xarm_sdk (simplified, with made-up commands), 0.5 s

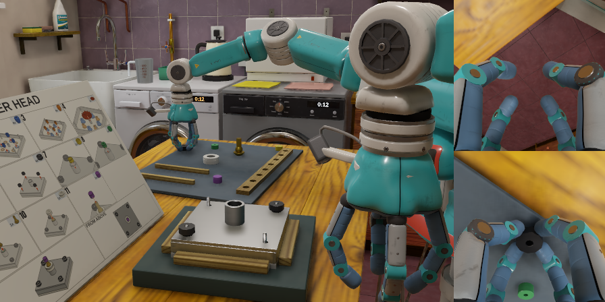R 451 -666 23, 0 1 -100, -69 -73 -1, 20, tips 0 -16 122, 16 0 122, 0 17 122, -17 0 122. L 382 303 145, 0 0 -100, -36 -93 0, 39, tips 0 26 123, 26 0 123, 0 -26 123, -26 0 123. Base. Camera 606 666 383, -20 -94 -27, -98 21 -1
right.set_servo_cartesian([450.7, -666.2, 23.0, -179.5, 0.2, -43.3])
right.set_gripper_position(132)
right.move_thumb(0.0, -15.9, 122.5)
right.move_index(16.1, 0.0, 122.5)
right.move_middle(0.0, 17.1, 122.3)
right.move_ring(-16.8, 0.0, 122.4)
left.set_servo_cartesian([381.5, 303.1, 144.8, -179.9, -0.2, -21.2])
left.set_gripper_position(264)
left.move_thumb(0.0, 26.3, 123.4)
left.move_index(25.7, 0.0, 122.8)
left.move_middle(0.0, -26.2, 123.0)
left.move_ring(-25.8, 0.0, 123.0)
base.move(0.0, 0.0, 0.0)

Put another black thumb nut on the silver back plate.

right.set_servo_cartesian([450.6, -665.7, 61.1, -179.5, 0.2, -43.3])
right.set_gripper_position(24)
right.move_thumb(0.0, -0.6, 113.2)
right.move_index(-6.9, 0.0, 108.5)
right.move_middle(0.0, -6.1, 107.9)
right.move_ring(6.4, 0.0, 108.0)
left.move_index(25.8, 0.0, 122.8)
left.move_middle(0.0, -26.3, 123.0)
left.move_ring(-25.9, 0.0, 123.0)
